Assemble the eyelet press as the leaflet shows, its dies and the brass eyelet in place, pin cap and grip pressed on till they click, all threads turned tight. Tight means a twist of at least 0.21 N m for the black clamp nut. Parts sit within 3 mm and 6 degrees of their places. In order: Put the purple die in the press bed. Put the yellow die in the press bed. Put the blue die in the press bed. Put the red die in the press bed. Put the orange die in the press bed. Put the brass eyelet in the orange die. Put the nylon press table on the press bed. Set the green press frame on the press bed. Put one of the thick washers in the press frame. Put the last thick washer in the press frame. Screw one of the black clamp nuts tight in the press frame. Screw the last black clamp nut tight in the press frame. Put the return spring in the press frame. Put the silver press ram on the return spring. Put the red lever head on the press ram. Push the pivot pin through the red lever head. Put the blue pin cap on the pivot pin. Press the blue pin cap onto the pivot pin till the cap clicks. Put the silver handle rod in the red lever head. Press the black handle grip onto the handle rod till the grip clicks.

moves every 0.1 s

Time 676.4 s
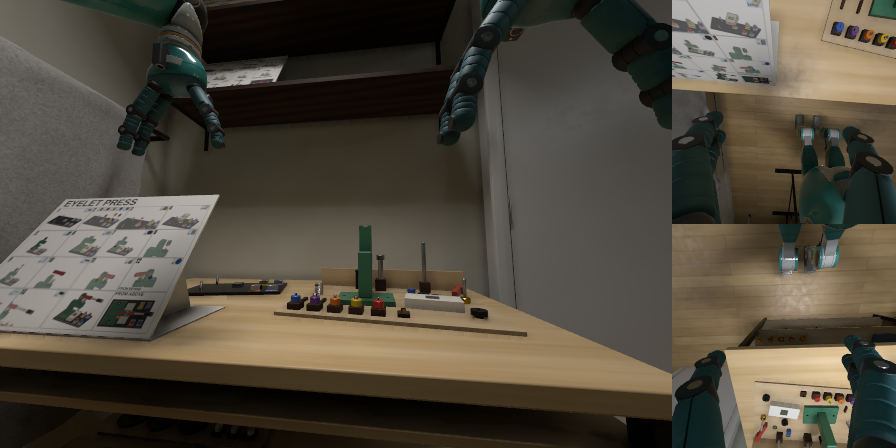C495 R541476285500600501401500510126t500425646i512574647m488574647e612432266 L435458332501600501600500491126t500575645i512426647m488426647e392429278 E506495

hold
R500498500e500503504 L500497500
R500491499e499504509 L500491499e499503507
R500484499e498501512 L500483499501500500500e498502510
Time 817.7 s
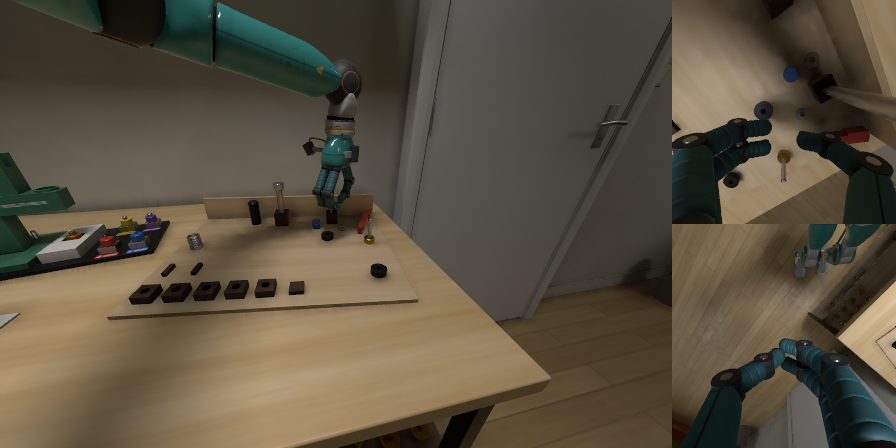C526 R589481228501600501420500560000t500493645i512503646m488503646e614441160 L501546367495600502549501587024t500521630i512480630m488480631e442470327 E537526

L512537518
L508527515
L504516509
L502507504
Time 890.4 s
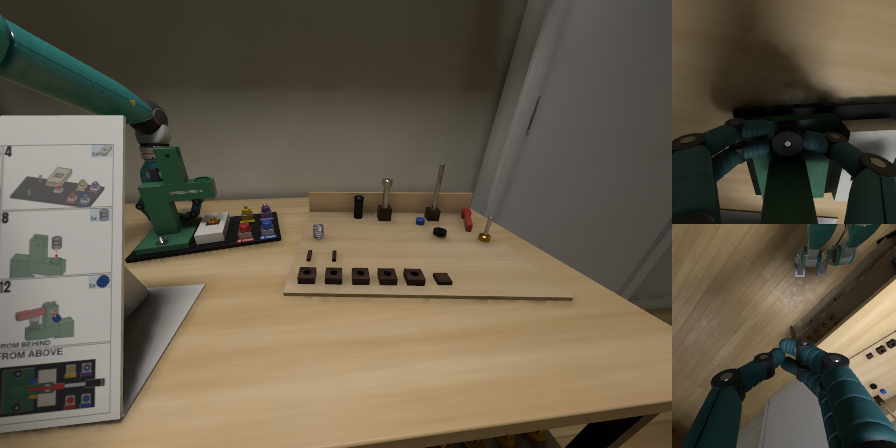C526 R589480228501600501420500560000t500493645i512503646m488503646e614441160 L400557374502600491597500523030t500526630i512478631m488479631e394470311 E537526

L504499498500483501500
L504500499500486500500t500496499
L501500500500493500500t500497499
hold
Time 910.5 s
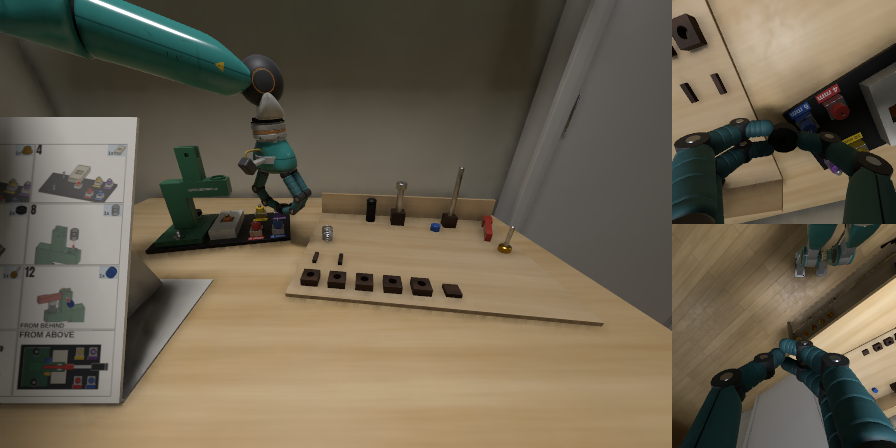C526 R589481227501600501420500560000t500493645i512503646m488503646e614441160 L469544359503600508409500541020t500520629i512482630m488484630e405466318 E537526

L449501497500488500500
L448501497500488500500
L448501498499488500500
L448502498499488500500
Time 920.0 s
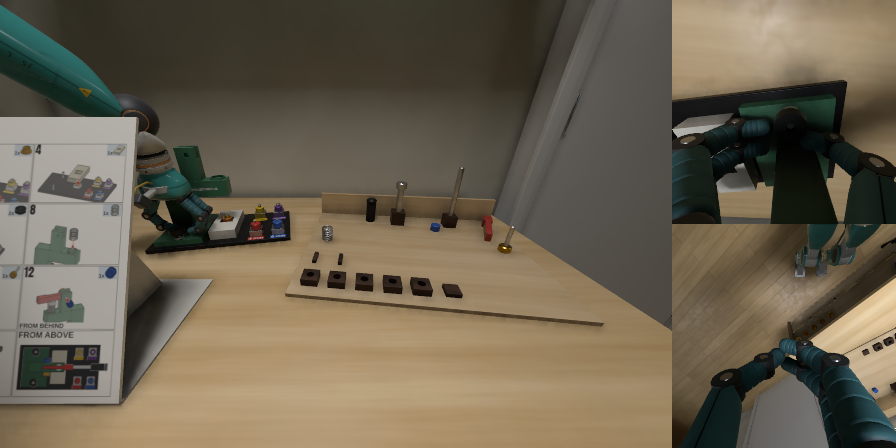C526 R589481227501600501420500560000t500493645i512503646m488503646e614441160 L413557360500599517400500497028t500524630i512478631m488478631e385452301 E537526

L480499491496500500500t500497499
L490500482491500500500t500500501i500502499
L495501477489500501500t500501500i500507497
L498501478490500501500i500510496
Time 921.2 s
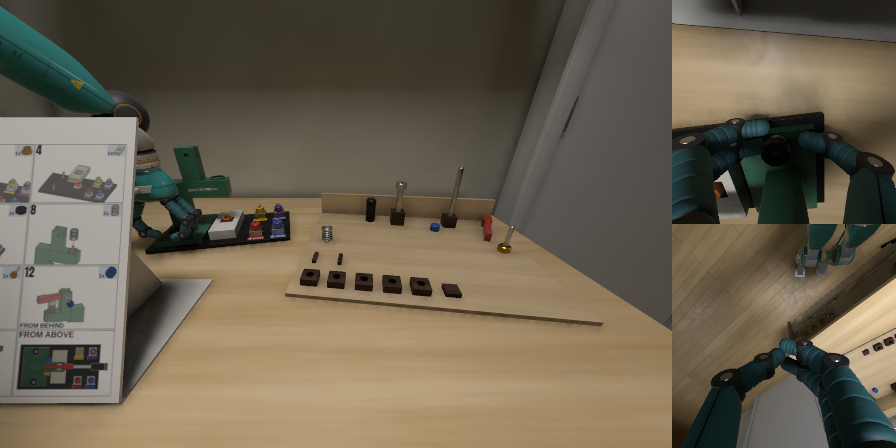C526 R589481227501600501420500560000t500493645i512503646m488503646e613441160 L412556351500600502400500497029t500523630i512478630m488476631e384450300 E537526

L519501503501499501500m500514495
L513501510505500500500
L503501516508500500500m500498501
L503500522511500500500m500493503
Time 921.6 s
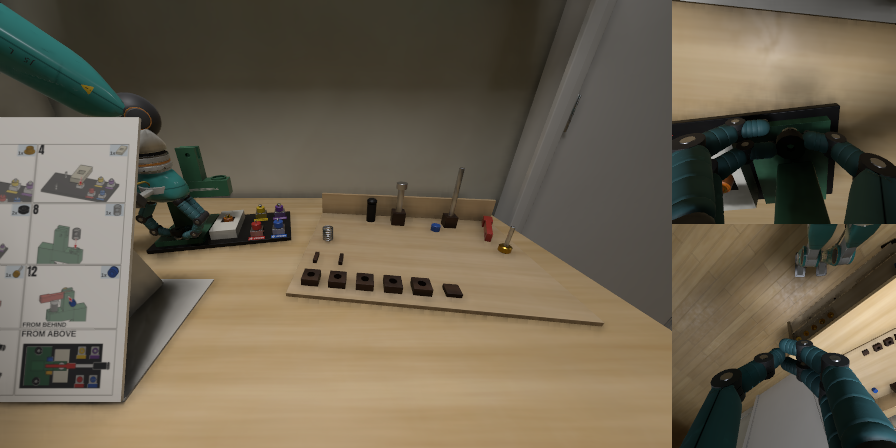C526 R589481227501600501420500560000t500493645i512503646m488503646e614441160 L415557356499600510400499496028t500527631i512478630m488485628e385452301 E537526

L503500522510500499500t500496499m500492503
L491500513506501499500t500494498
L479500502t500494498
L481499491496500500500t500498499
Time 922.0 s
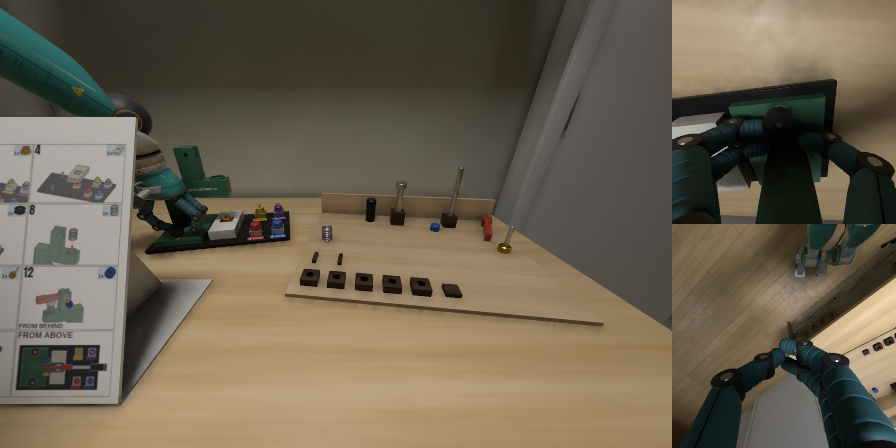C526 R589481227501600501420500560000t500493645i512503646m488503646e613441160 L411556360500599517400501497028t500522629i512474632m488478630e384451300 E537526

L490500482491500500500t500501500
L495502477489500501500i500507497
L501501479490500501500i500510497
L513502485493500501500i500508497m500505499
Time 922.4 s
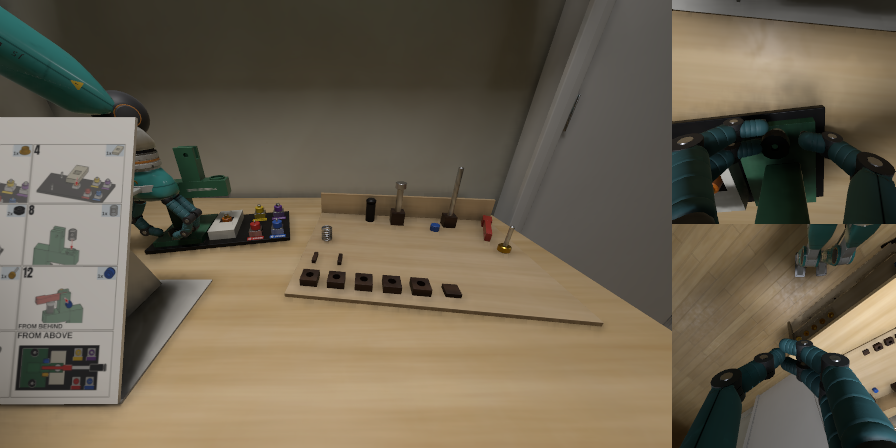C526 R589481227501600501420500560000t500493645i512503646m488503646e613441160 L412556352500600503400500497030t500523629i512478630m488473632e384450300 E537526

L521502495498500500500i500503499m500508498
L515501509504500500500i500499500
L503500517508501500500i500498501m500501500
L502499522511501499500
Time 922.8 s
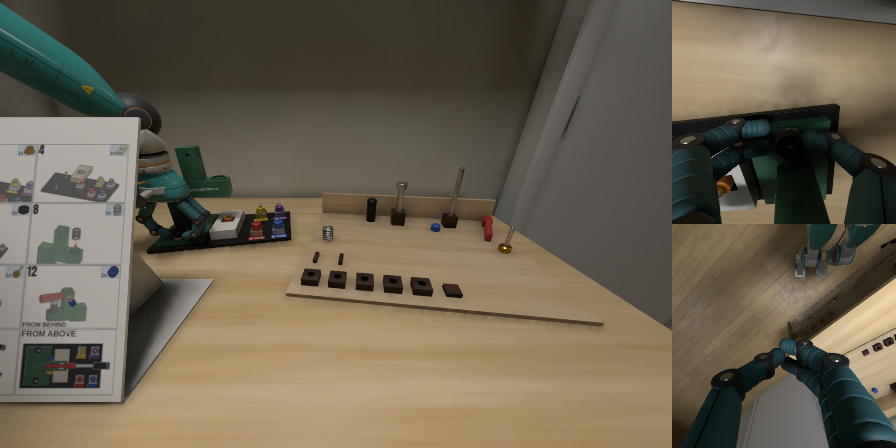C526 R589481227501600501420500560000t500493645i512503646m488503646e614441160 L415557356499599510400499497031t500527630i512479630m488479630e385452301 E537526

L503500522510501499500
L492501514506500500500t500495499
L479500503502500500500t500495499
L481499491496500500500
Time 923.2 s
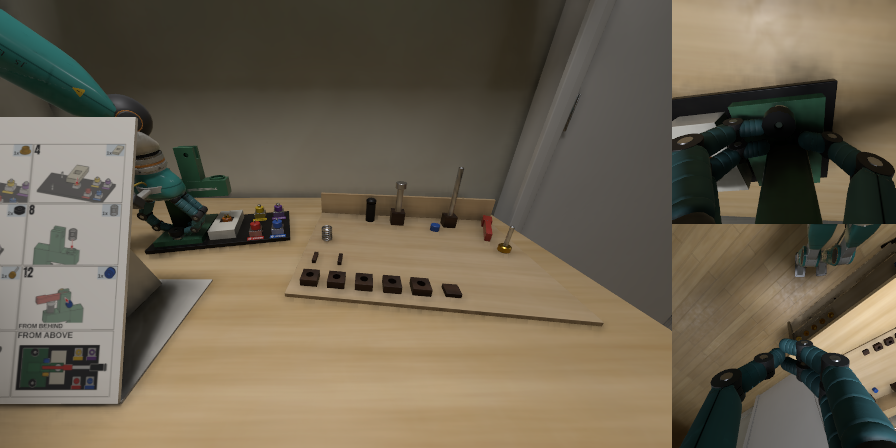C526 R589481227501600501420500560000t500493645i512503646m488503646e613441160 L411557360500599517400501497029t500522630i512473632m488478631e384451300 E537526

L490500482491500500500t500500499
L495501477489500500500t500501500i500507498
L501501478490500501500i500509497
L513502485493501501500i500508496m500505498
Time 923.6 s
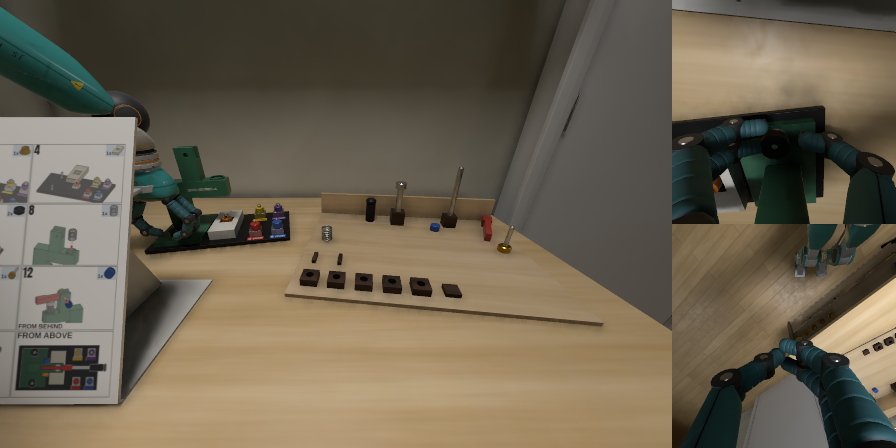C526 R589481227501600501420500560000t500493645i512503646m488503646e613441160 L412557352500600503400500496030t500523629i512478631m488473632e384450300 E537526

L521502495498501500500i500503499m500508498
L515500509504500500500i500500501m500505498
L503500517508500500500i500498501m500501500
L502500522511500500500
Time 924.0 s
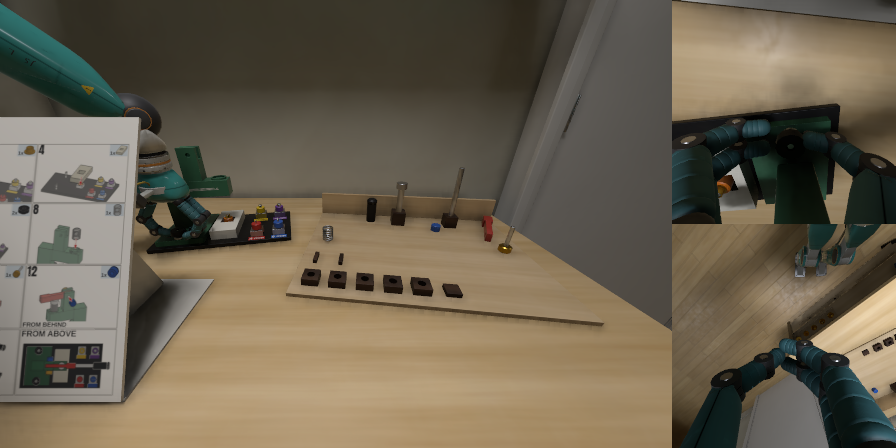C526 R589481227501600501420500560000t500493645i512503646m488503646e614441160 L415557356499600510400499496031t500527631i512479630m488479630e385452301 E537526

L503500522510501499500t500496499
L492501514506501499500m500499500
L479501503502500500500t500494498
L480499490496500500500t500498499
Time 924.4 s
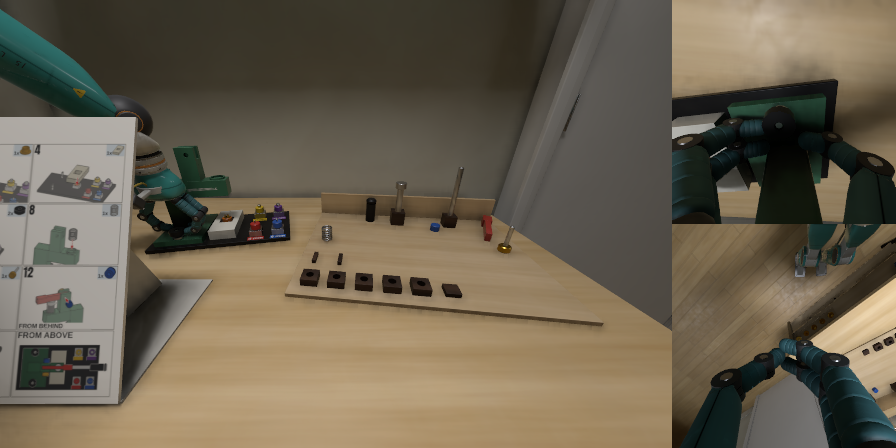C526 R589481227501600501420500560000t500493645i512503646m488503646e613441160 L411557360500599517400501497029t500522629i512474632m488478631e384451300 E537526

L490500482491500500500
L495501477489500501500t500501500i500507498
L501501479490500501500i500510497
L513502485t500501501i500509497m500505499
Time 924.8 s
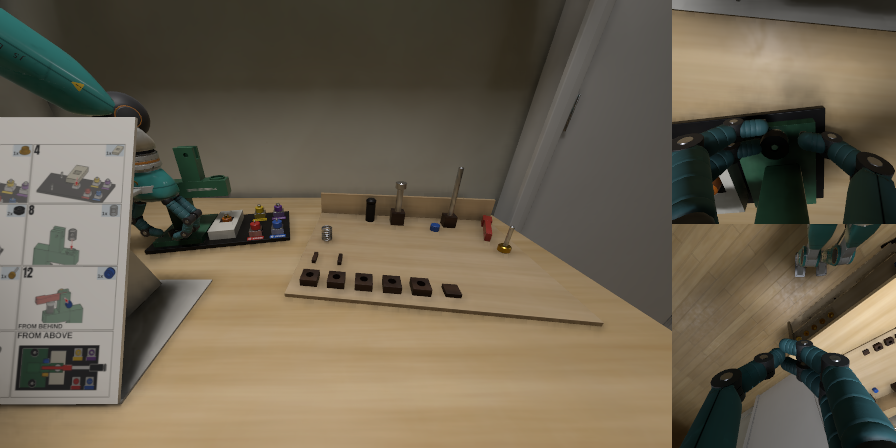C526 R589481227501600501420500560000t500493645i512503646m488503646e613441160 L412557352500600503400500496030t500522629i512478630m488472632e384450300 E537526

L521502495i500503499m500508498
L515500509504501500500i500499501
L503500517508501500500i500498501m500501500
L502499522511500499500
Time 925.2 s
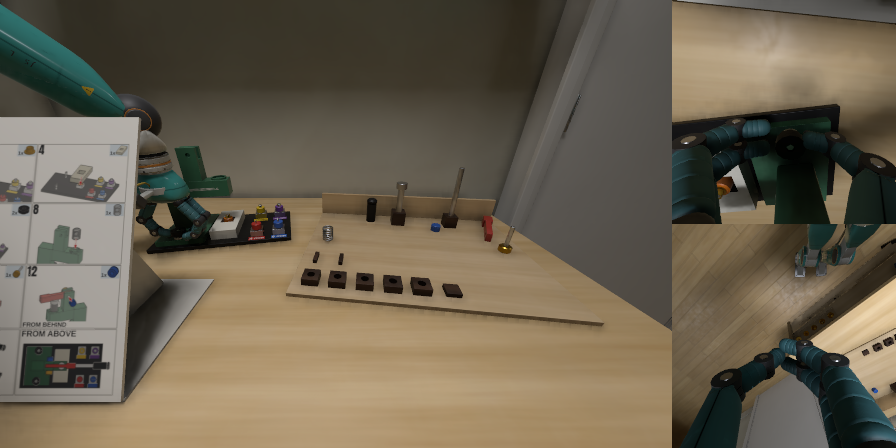C526 R589481227501600501420500560000t500493645i512503646m488503646e614441160 L415557356499600510400499497030t500526631i512479631m488479630e385452301 E537526

L503500522510500499500t500497499i500499500
L492500514506501500500t500495498
L479500504t500495498
L480499491496500500500
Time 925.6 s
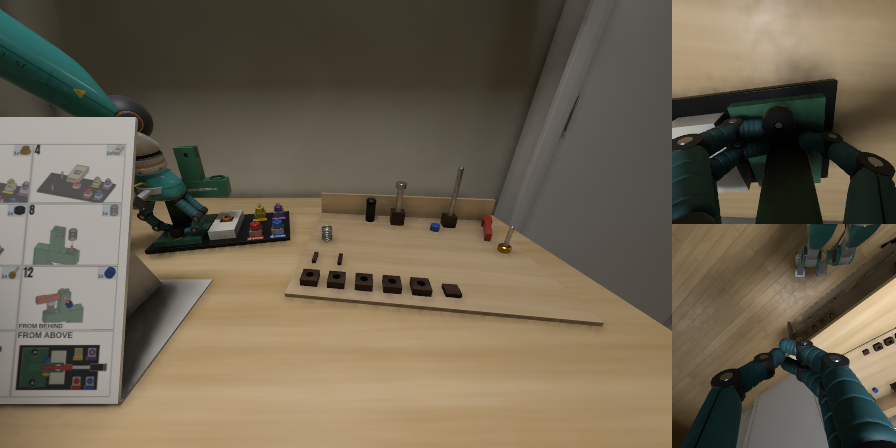C526 R589481227501600501420500560000t500493645i512503646m488503646e613441160 L411557360500599517400500497029t500522629i512473632m488478631e384451300 E537526

L490500482491500500500t500499500
L495502477489500500500t500501500i500508497
L501501478490500500500i500510497
L513502483493500501500i500510497
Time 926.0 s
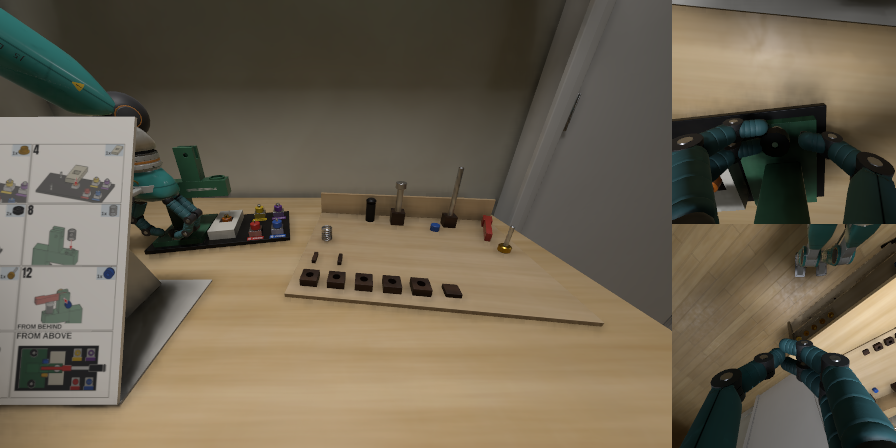C526 R589481227501600501420500560000t500493645i512503646m488503646e613441160 L412557352500600503400500496030t500523629i512478630m488472632e384450300 E537526

L521502492i500504499m500507497e504504506
L515499509504501500500i500499500
L503500516508499500500m500501500
L497500513506492500500t500498500i500498501
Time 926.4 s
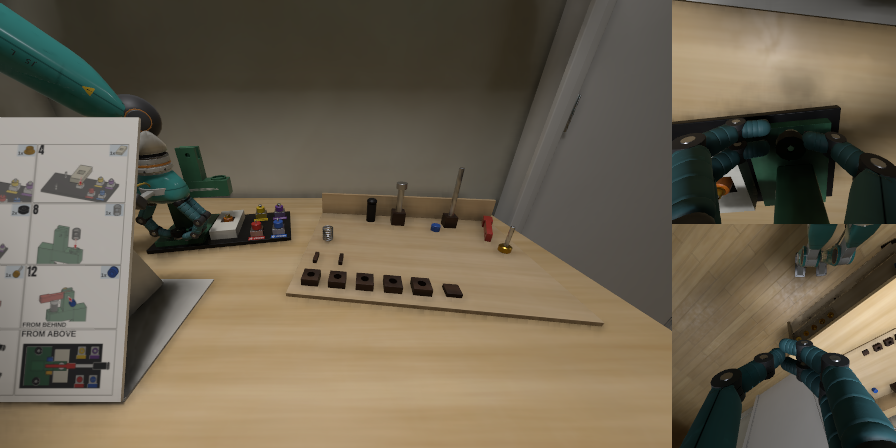C526 R589481227501600501420500560000t500493645i512503646m488503646e614441160 L415557355499600508400499494030t500526630i512479630m488478630e385452302 E537526

L496499507503486500500
L495499504501484500500t500496499
L496499501500485500500t500496499
L497500500500490500500t500496499
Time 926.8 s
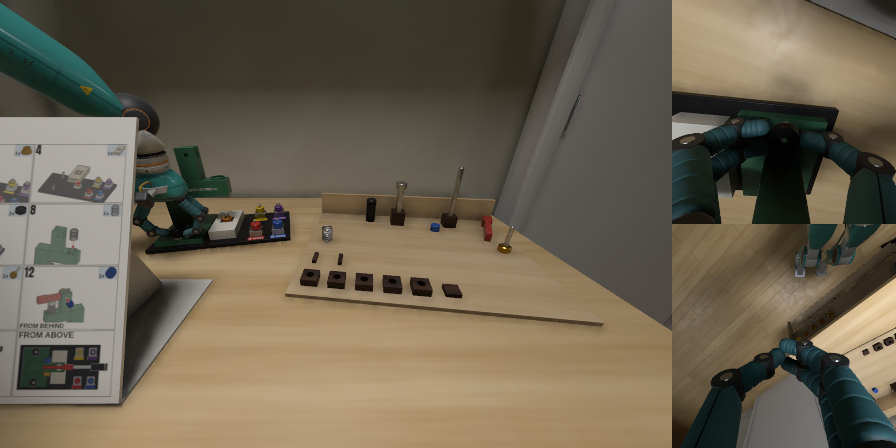C526 R589481227501600501420500560000t500493645i512503646m488503646e614441160 L413557356497600509404500472028t500523630i512478631m488478631e385451301 E537526

Lt500497499
L500500500
Lt500500499i500505500m500505500
Lt500501500
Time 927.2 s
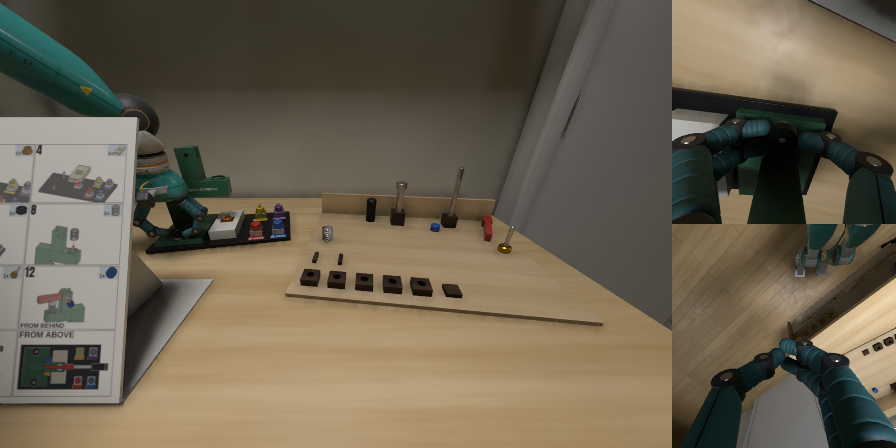C526 R589481227501600501420500560000t500493645i512503646m488503646e614441160 L413557356497600509404500471025t500522629i512480631m488480631e385451301 E537526

Li500505500m500505500
Li500501500m500501500
Lt500493497i500505497m500505497
Lt500486493i500509495m500510495
Lt500483490i500513492m500513492
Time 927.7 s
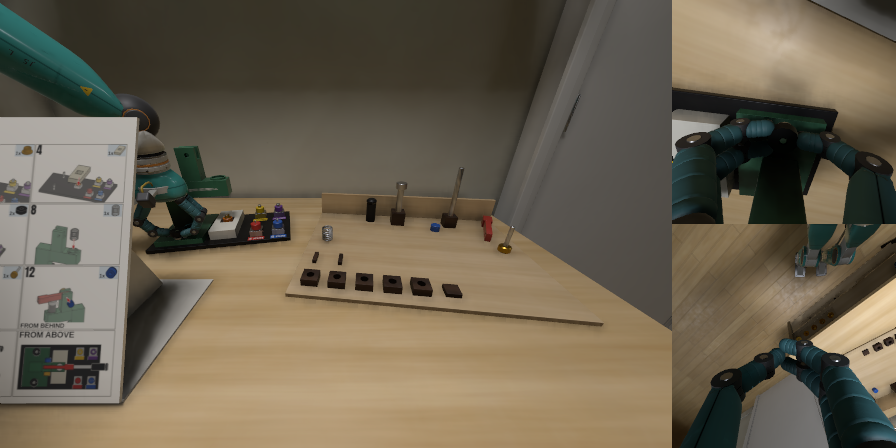C526 R589481227501600501420500560000t500493645i512503646m488503646e614441160 L413557356497600509404500471020t500520628i512483630m488482630e385451301 E537526

Lt500485491i500512493m500513493
Lt500485492i500514494m500514493
Li500513494
Lt500485492
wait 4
L499498501500505500500
L499497501499510500500
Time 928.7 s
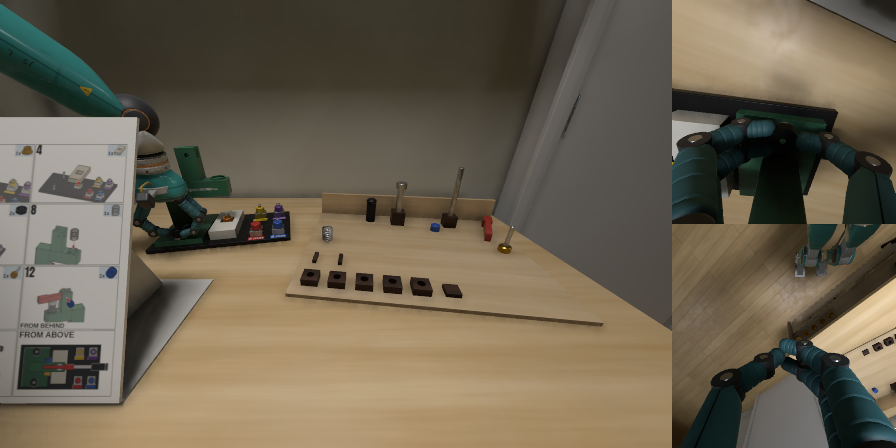C526 R589481227501600501420500560000t500493645i512503646m488503646e614441160 L413557356497600509404500473019t500519629i512483630m488483630e385451301 E537526

L500498501499511500500
L500498501500511500500
L500498501500511500500
L500498501500511500500
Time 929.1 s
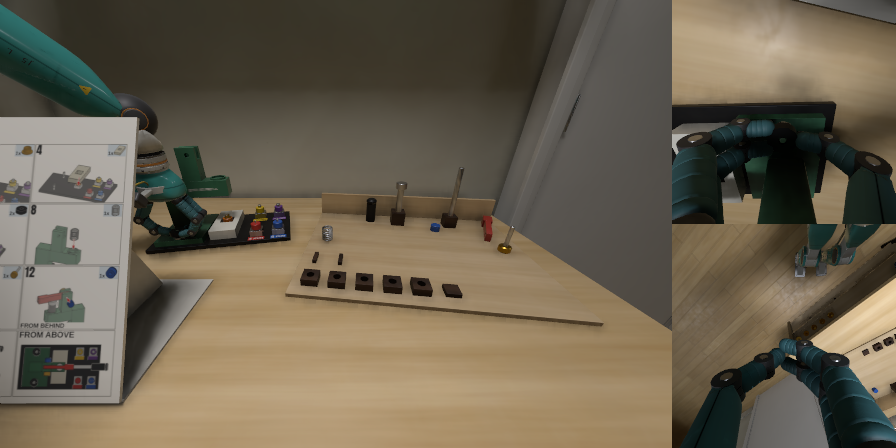C526 R589481227501600501420500560000t500493645i512503646m488503646e614441160 L413557356499600509401500489019t500520629i512483630m488483630e385451301 E537526

L500498501500511500500
L500498500500511500500
L500498500500511500500
L500498500500512500500
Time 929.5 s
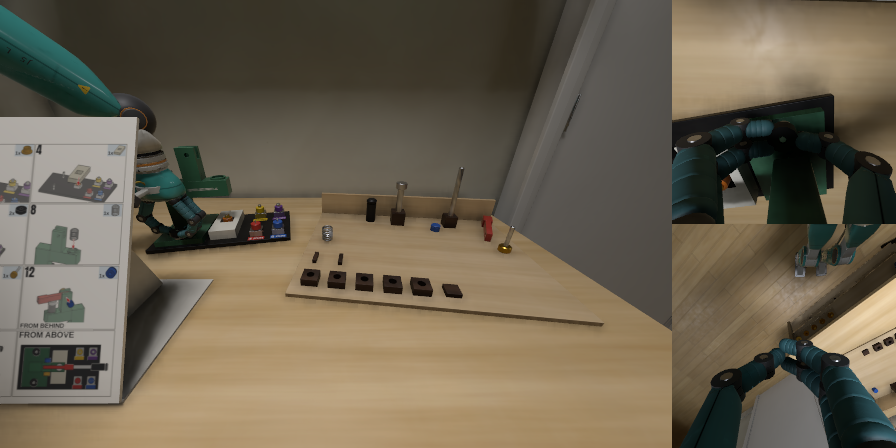C526 R589481227501600501420500560000t500493645i512503646m488503646e614441160 L413557356500600509400500505019t500519629i512482631m488484630e385451301 E537526

L500498499500511500500
L499498499500511500500
L499498499500511500500i500516492m500511494
L499498498500511500500
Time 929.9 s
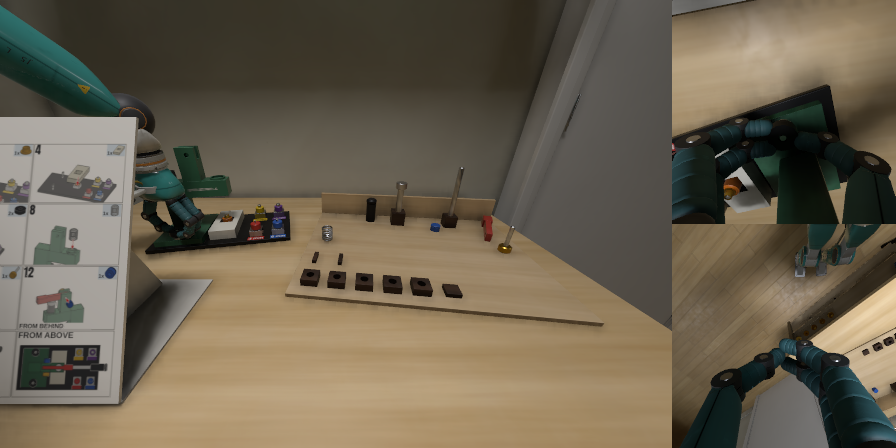C526 R589481227501600501420500560000t500493645i512503646m488503646e614441160 L413557356502600509402500521018t500519629i512481631m488486630e385451301 E537526

L499498498500511500500
L499498498500511500500
L499498498500510500500
L499498498500510500500
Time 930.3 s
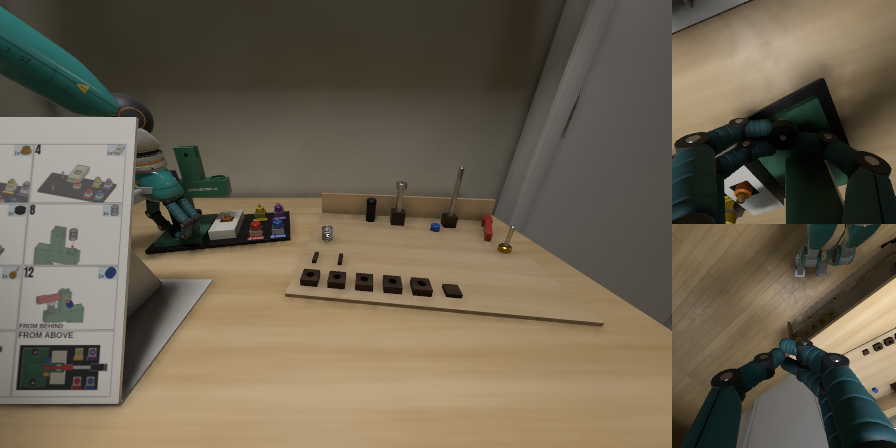C526 R589481227501600501420500560000t500493645i512503646m488503646e614441160 L414557356503600509406500535018t500519629i512481631m488486630e385451300 E537526

L498498498500507500500
hold
hold
L500500499500500500500
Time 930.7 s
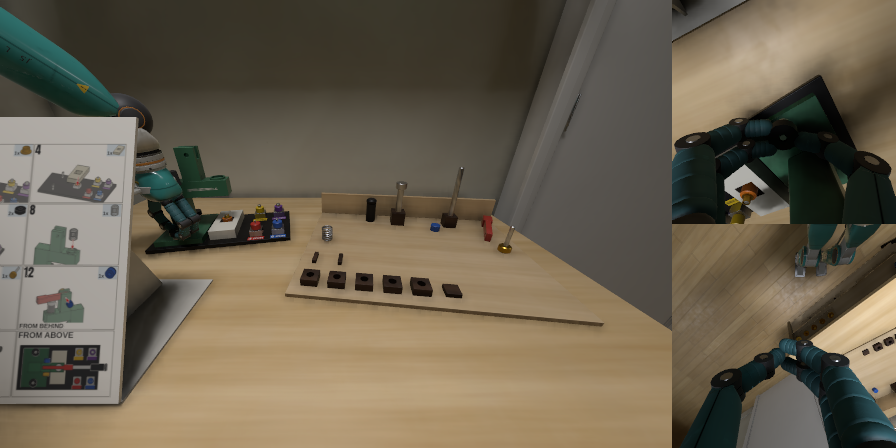C526 R589481227501600501420500560000t500493645i512503646m488503646e614441160 L414557356504600509409500540018t500519629i512481631m488486630e385451300 E537526

hold
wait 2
L500500500500500500500
hold
hold
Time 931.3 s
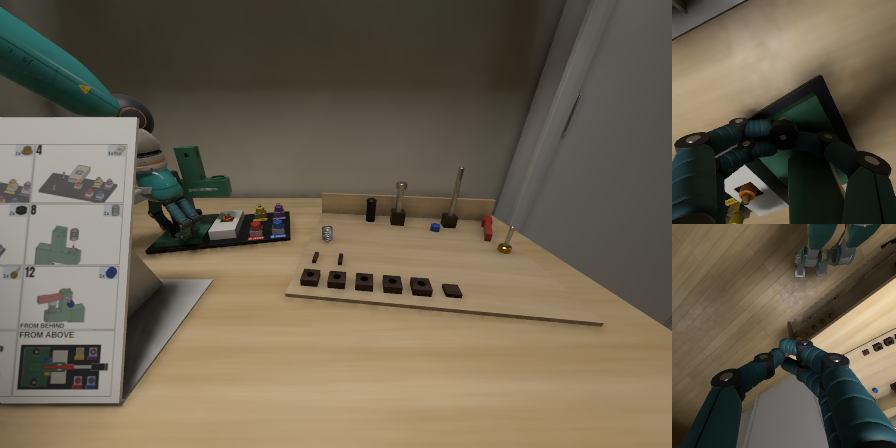C526 R589481227501600501420500560000t500493645i512503646m488503646e614441160 L414557357504600509408500539018t500518628i512481631m488486630e385451301 E537526

hold
Lm500508495
Lt500493497i500508497m500504498
Lt500501500i500501500m500500501
Lt500502500i500499500m500499500
Lt500503500i500498500m500497500
Lt500503500i500497500m500496499
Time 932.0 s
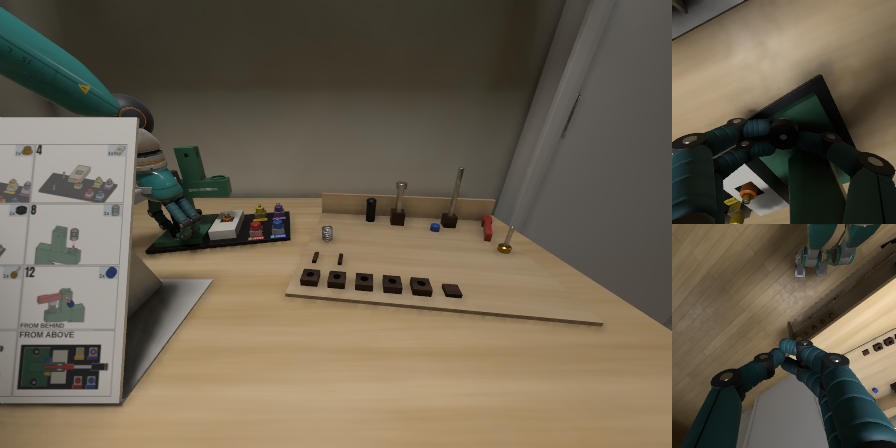C526 R589481227501600501420500560000t500493645i512503646m488503646e614441160 L414557357504600509408500540023t500522629i512479631m488484631e385451301 E537526

Lt500504500i500496500m500492500
Lt500503500i500497499
Lt500501500i500499499
Lt500500501
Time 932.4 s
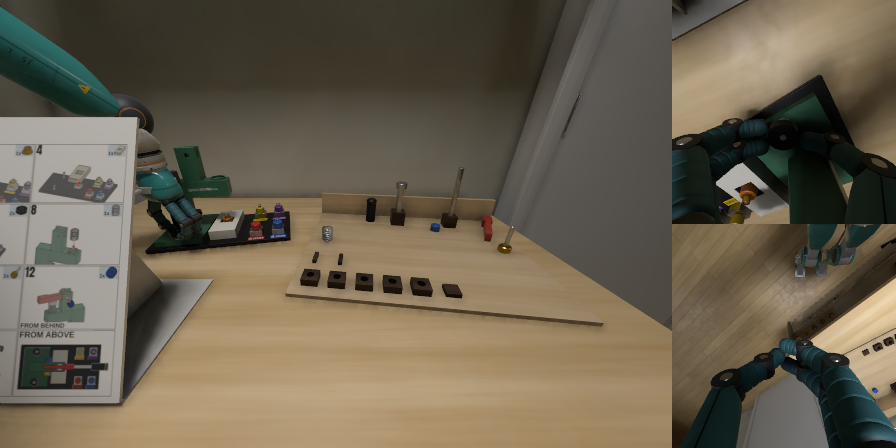C526 R589481227501600501420500560000t500493645i512503646m488503646e614441160 L414557357504600509408500540031t500524629i512476631m488477631e385451301 E537526

Li500501500
L499498499500496500500t500503500i500498500m500497499
L499496498500489501500t500503500m500497500
L499492498500488501500
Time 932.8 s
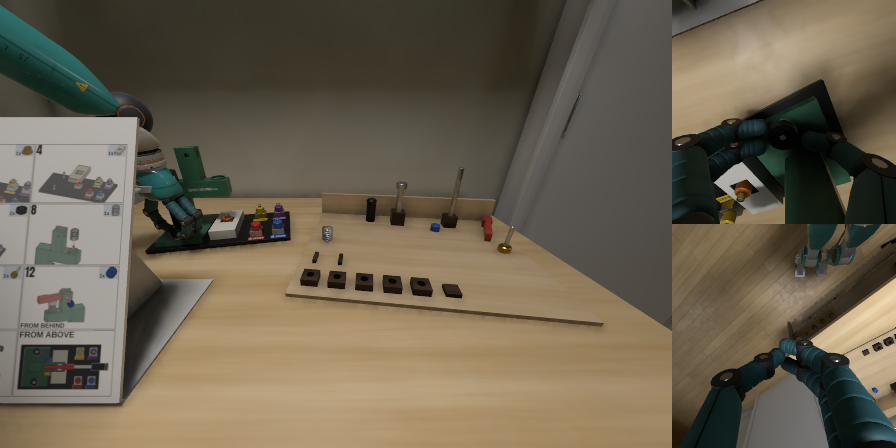C526 R589481227501600501420500560000t500493645i512503646m488503646e614441160 L414556356502600509405499531035t500527629i512475631m488475631e385450300 E537526

L499488498
L499480498
L499470498
L499462498
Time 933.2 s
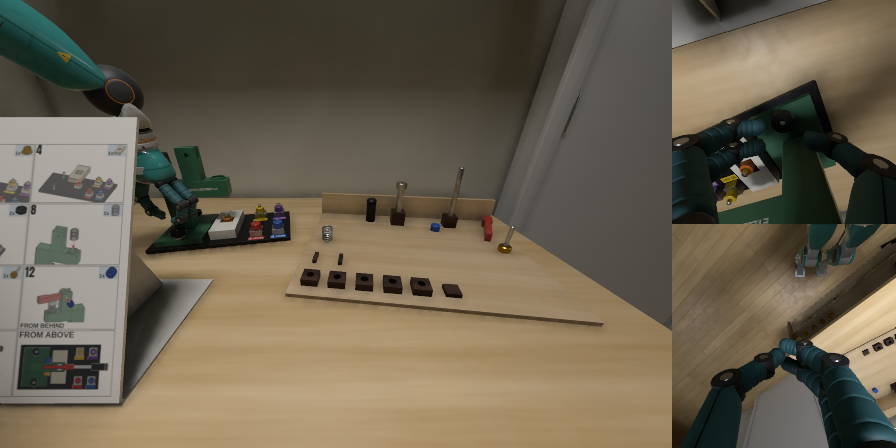C526 R589481227501600501420500560000t500493645i512503646m488503646e614441160 L413546355502600509404499528036t500527629i512474631m488474631e384445297 E537526

L499457499
L500454500
L501453500
L501455500
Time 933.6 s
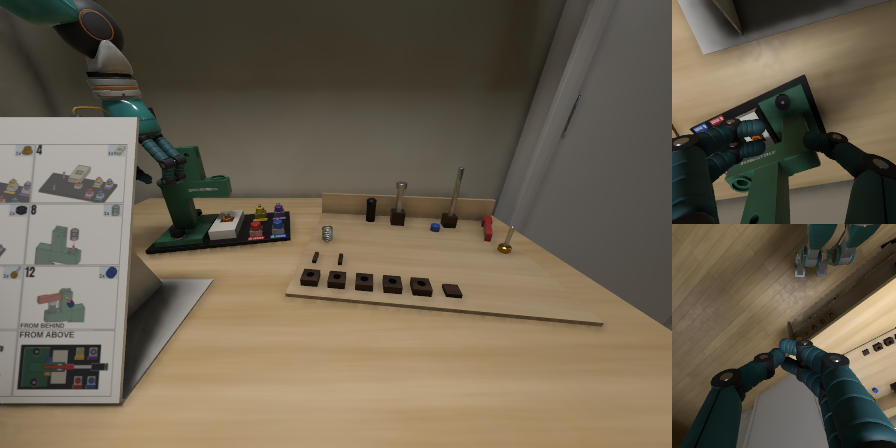C526 R589481227501600501420500560000t500493645i512503646m488503646e614441160 L413526355502600509404499528036t500527629i512474631m488474631e383435290 E537526

L500458500
L500467500
L500478500
L500488501
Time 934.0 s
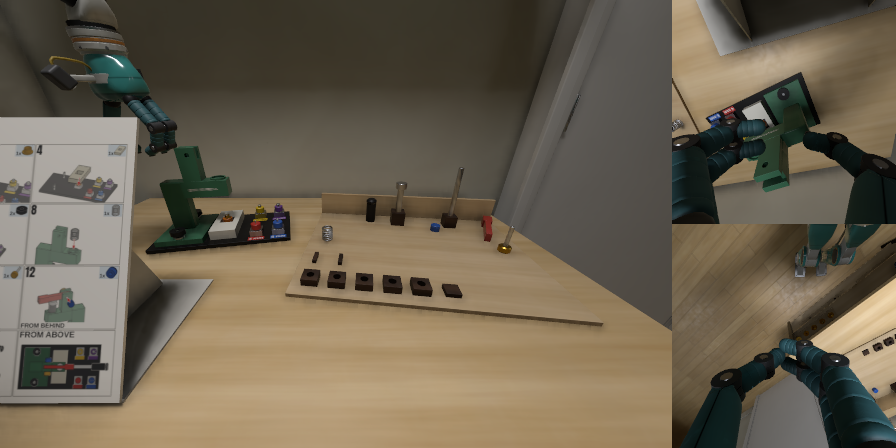C526 R589481227501600501420500560000t500493645i512503646m488503646e614441160 L413513355502600509404499528036t500527629i512474631m488474631e383429286 E537526

hold
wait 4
L500501500
hold
hold
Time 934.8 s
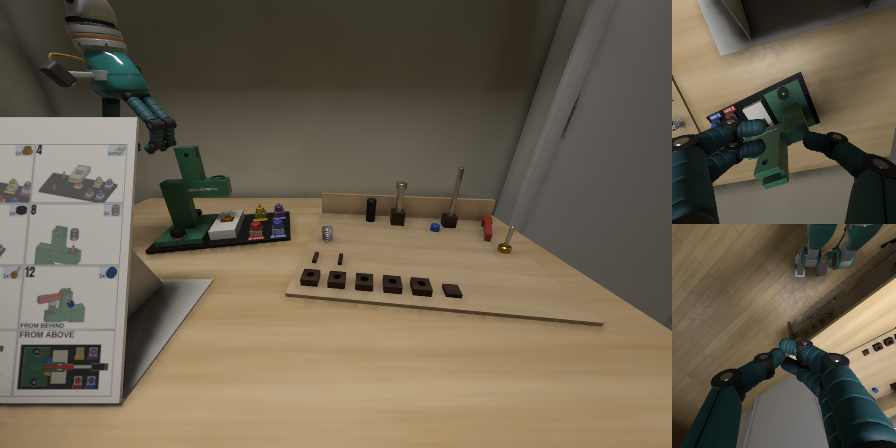C526 R589481227501600501420500560000t500493645i512503646m488503646e614441160 L413513355502600509404499528036t500527629i512474631m488474631e383429286 E537526

hold
B501498501
B503494502
B507489504
B511483506
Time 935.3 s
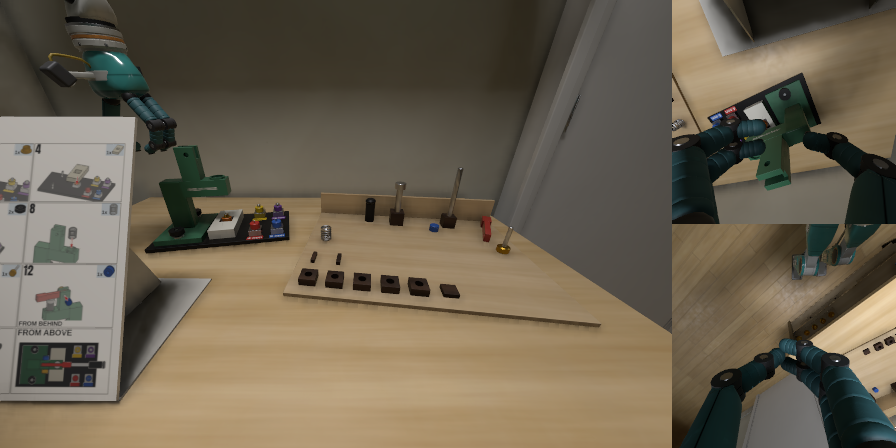C526 R589480227501600501420500560000t500493645i512503646m488503646e614441160 L413513355502600509404500528036t500527629i512474631m488474631e383429286 E537526

B514478508
B516473510
B519470511
B521467512
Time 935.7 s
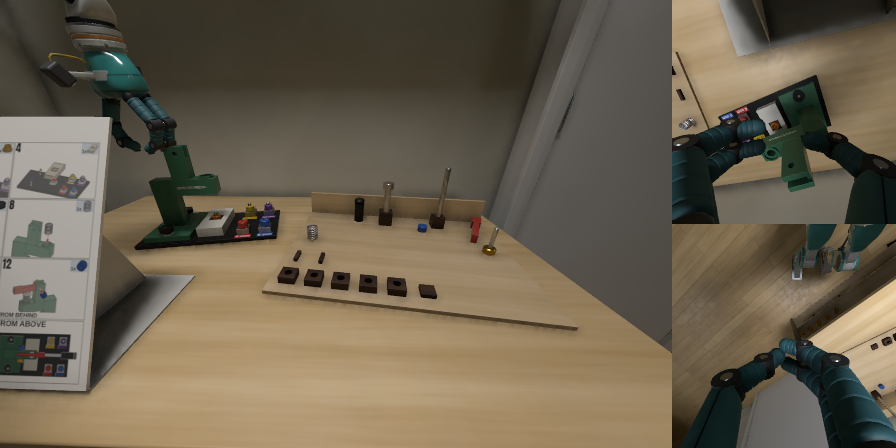C526 R589481227501600501420500560000t500493645i512503646m488503646e614441160 L413513355502600509404500528036t500527629i512474631m488474631e383429286 E537526

B522465513
B522464514
B522464513
B522465513
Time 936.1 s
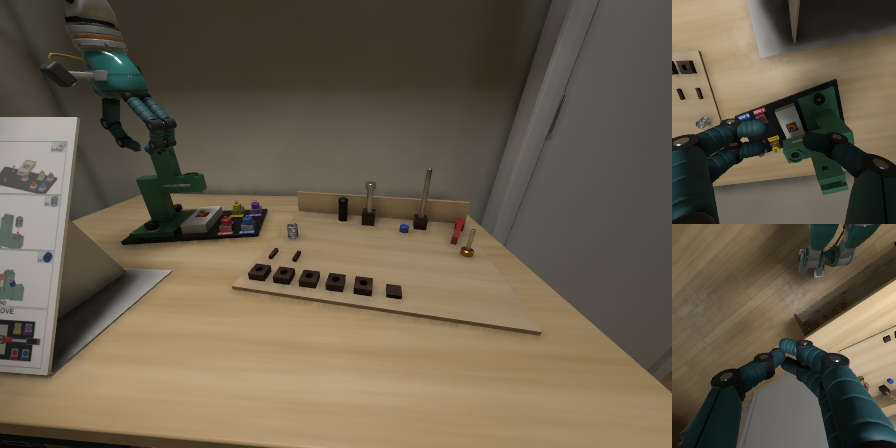C526 R589481227501600501420500560000t500493645i512503646m488503646e614441160 L413513355502600509404499528036t500527629i512474631m488474631e383429286 E537526

B521467512
B519470511
B517474510
B514477509
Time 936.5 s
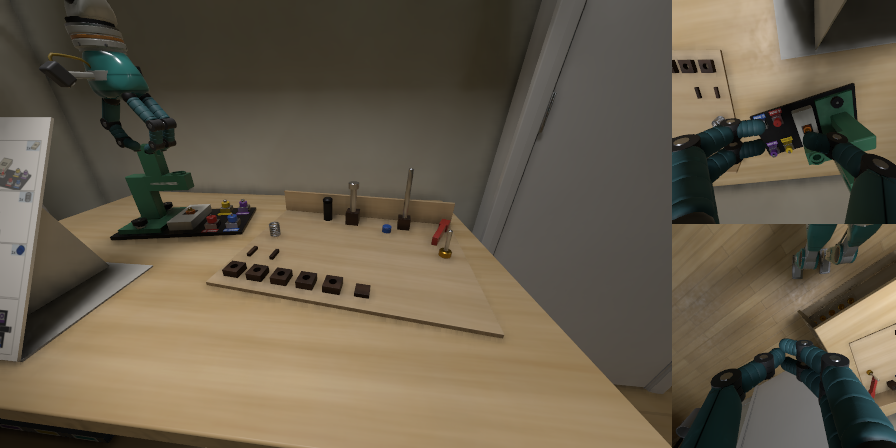C526 R589481227500600501420500560000t500493645i512503646m488503646e613441160 L413513355502600509404499528036t500527629i512474631m488474631e383429286 E537526

B511482507
B508488504
B504493502
hold
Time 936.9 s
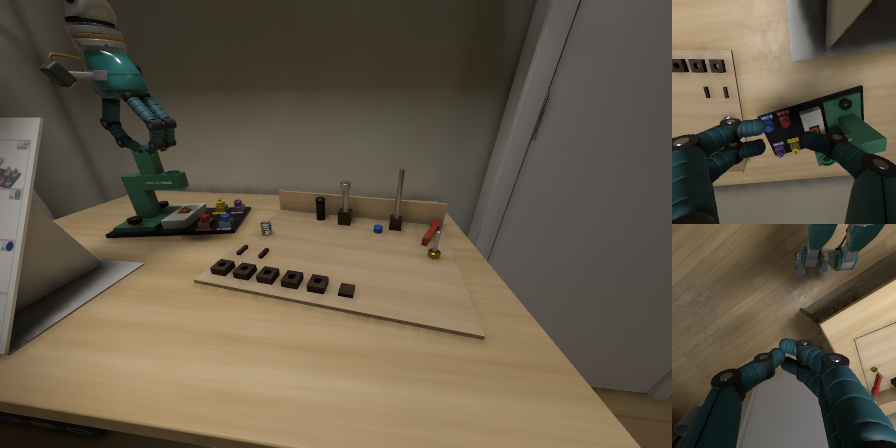C526 R589481227500600501420500560000t500493645i512503646m488503646e613441160 L413513355502600509404499528036t500527629i512474631m488474631e382429285 E537526

hold
hold
hold
hold
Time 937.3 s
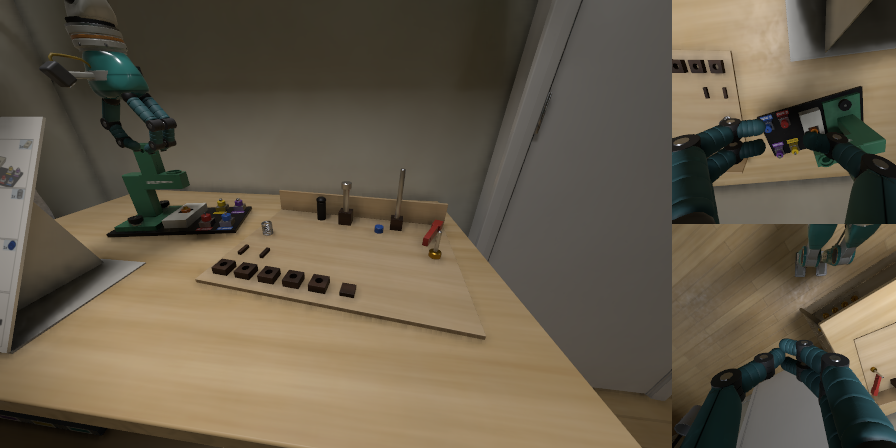C526 R589481227501600501420500560000t500493645i512503646m488503646e614441160 L413513355502600509404499528036t500527629i512474631m488474631e383429286 E537526

L500500500
hold
hold
L505503501500503500500t500499500
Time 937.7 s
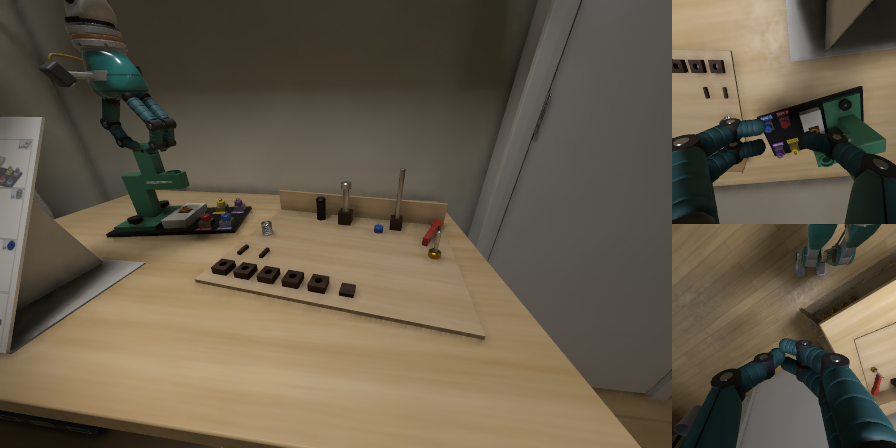C526 R589481227501600501420500560000t500493645i512503646m488503646e614441160 L413513355502600509404499528036t500527629i512474631m488474631e383429286 E537526

L511508503499507501500
L519514506498512501500
L525518508498516501500
L529520508498518501500
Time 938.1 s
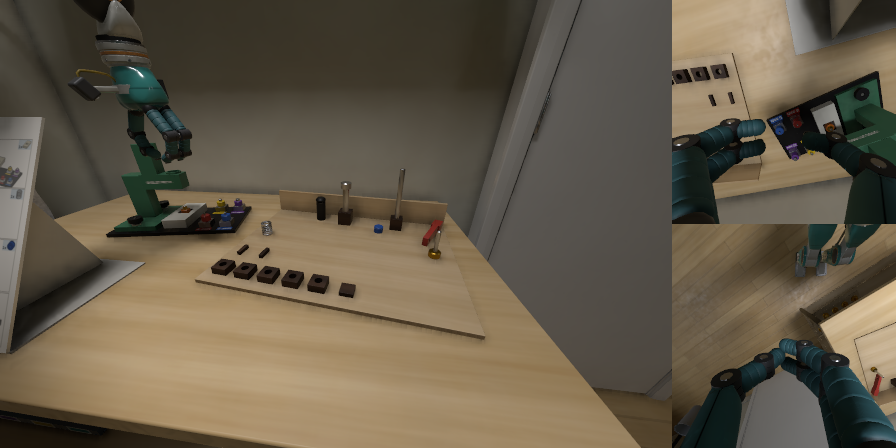C526 R589481227501600501420500560000t500493645i512503646m488503646e614441160 L420518357502600507410499544035t500526629i512474631m488474631e384436292 E537526

L529521508498518501500
L529521508498518501500
L529521508498519501500
L529520508498519500500
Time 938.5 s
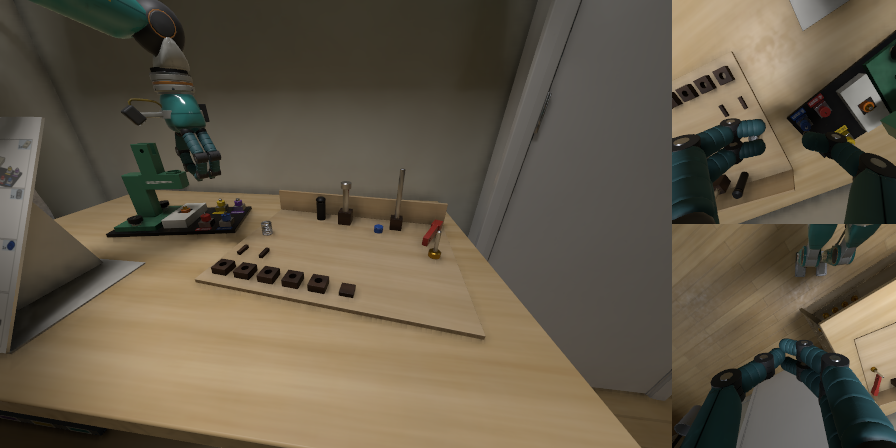C526 R589481227501600501420500560000t500493645i512503646m488503646e614441160 L433527360502600502425500567035t500526629i512474631m488474631e387449303 E537526

L530520508498518500500
L530520508498518500500
L529521508498518500500
L528521508498518500500
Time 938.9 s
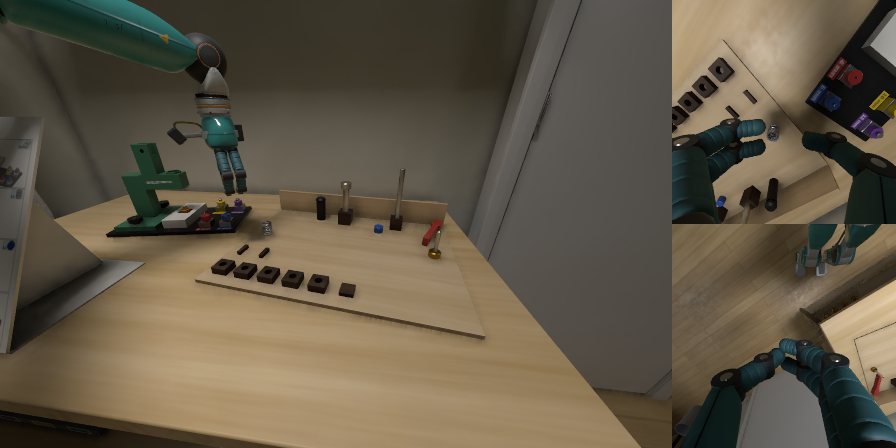C526 R589481227501600501420500560000t500493645i512503646m488503646e614441160 L446536364502600498446502584035t500526629i512474631m488474631e395462311 E537526

L529521508498518499500
L527523508499517499500
L522525506499515500500
L514522503499509500500
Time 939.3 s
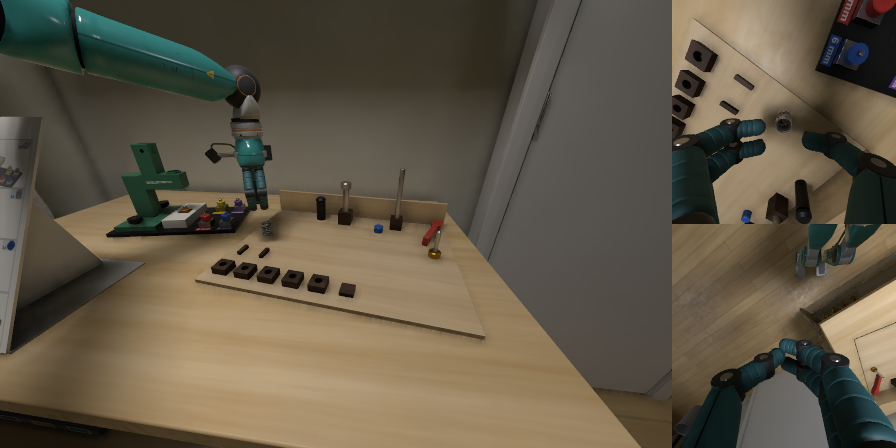C526 R589481227501600501420500560000t500493645i512503646m488503646e614441160 L457546367501600495469505595035t500526629i512474631m488474631e405473318 E537526

L506517501
L501509500
hold
hold
